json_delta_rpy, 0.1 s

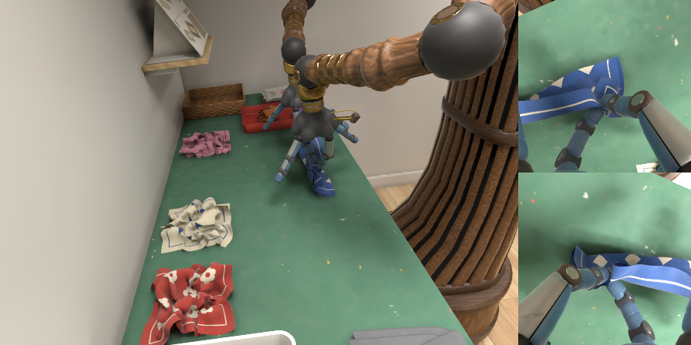R 520 -64 106, -8 2 -100, 44 90 -1, 1, tips 0 -5 176, 146 0 157, 1 15 175, -146 0 157. L 518 163 105, -8 -2 -100, -46 89 1, 0, tips 0 6 176, 146 0 157, 1 -14 174, -145 0 159. Base. Camera 706 1048 644, -1 -85 -52, -99 7 -10

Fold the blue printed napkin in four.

{"right": {"position": {"x": 7.4, "y": 0.0, "z": -4.7}, "rotation": {"roll": -0.3, "pitch": 1.1, "yaw": 0.2}}, "left": {"position": {"x": 8.1, "y": 0.3, "z": -4.6}, "rotation": {"roll": 0.3, "pitch": 1.0, "yaw": -0.2}}}
